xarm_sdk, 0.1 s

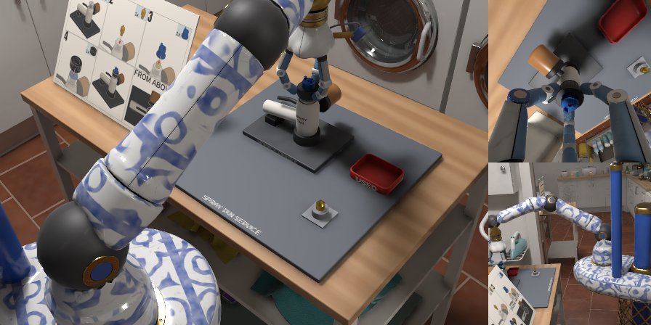R 549 324 1006, 0 0 -100, -79 -61 0, 38, tips 0 -26 146, 23 14 146, -25 14 146. Base. Camera 88 -527 1699, 25 69 -68, 92 -39 -5
arm.set_servo_cartesian([548.8, 324.1, 1005.5, 179.9, -0.1, -52.6])
arm.set_gripper_position(229)
arm.move_thumb(0.0, -26.3, 146.2)
arm.move_index(22.7, 14.0, 146.3)
arm.move_middle(-24.9, 13.6, 146.0)
base.move(0.0, 0.0, 0.0)

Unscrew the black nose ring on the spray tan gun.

arm.set_servo_cartesian([548.9, 324.7, 1005.2, 179.7, -0.3, -51.5])
arm.set_gripper_position(140)
arm.move_thumb(0.0, -17.1, 142.8)
arm.move_index(12.1, 6.3, 141.7)
arm.move_middle(-13.8, 6.4, 141.4)
